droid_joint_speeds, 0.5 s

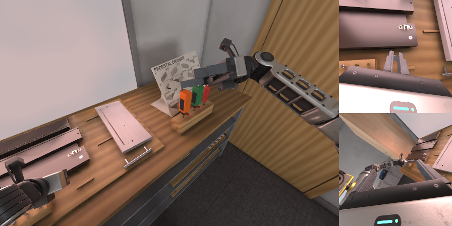R joints 55 49 -44 97 145 -67 -27, 429 -93 380, -16 98 -8, 77 7 -64, 110. L joints -28 60 -5 136 9 -68 68, 350 348 80, 61 22 -76, 33 -94 0, 12. Torso joints 479. Base. Camera 124 -8 539, 75 -8 -66, -10 -99 0

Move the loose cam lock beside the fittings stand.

[0.00, 0.00, 0.00, 0.00, 0.00, 0.00, 0.00, 0.00, -0.32, -0.19, -0.13, -0.04, -0.49, 0.19, 0.14, 1.00, -0.001, 0.000, 0.000, 0.000]
